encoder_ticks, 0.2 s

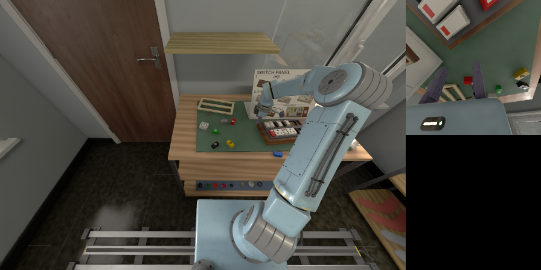R joints 35 39 33 97 -42 61 -86, 575 -119 96, 0 0 -100, -98 20 0, 50. Torso joints 414. Base. Camera 17 186 637, 64 1 -77, 2 -100 0
2447,2488,2423,3155,1570,2737,1069,50,414,0,0,2048

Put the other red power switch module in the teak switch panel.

2368,2502,2404,3134,1577,2739,1182,50,414,0,0,2048
